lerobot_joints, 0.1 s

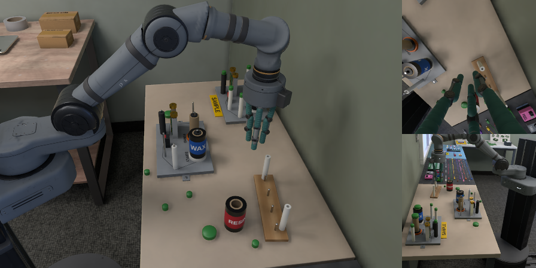R joints 23 12 43 61 -28 92 54, 576 -318 158, -2 0 -100, 90 -44 -2, 29. Torso joints 712. Base. Camera 11 -723 718, 52 58 -62, 75 -66 0
{"j1.pos": 22.9, "j2.pos": 11.6, "j3.pos": 42.8, "j4.pos": 61.1, "j5.pos": -27.6, "j6.pos": 91.8, "j7.pos": 54.1, "grip.pos": 23, "t1.pos": 711.5, "forward.pos": 0.0, "left.pos": 0.0, "turn_left.pos": 0.0}

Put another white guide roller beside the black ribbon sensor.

{"j1.pos": 27.1, "j2.pos": 7.2, "j3.pos": 52.2, "j4.pos": 44.9, "j5.pos": -31.0, "j6.pos": 100.1, "j7.pos": 49.4, "grip.pos": 23, "t1.pos": 711.5, "forward.pos": -0.2, "left.pos": 0.1, "turn_left.pos": 0.0}
